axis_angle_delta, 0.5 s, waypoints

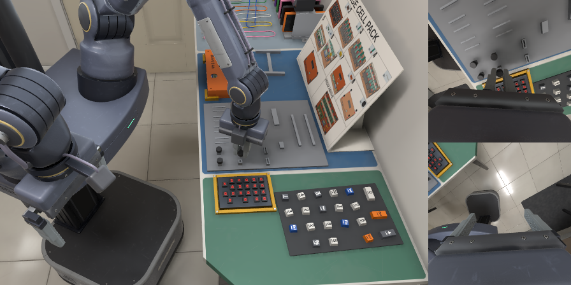R 327 -264 277, 0 0 -100, 0 -100 0, 110. L 475 112 55, 1 0 -100, 100 1 1, 14. Base. Camera 629 -432 777, -25 58 -77, 92 40 1

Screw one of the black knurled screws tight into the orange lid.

right position: 0.0 0.0 0.0; rotation: -1.00 0.05 -0.06 0.1
left position: -3.7 10.7 2.7; rotation: 0.00 0.01 1.00 53.7; gripper: 0.0
base: 0.0 0.0 0.0
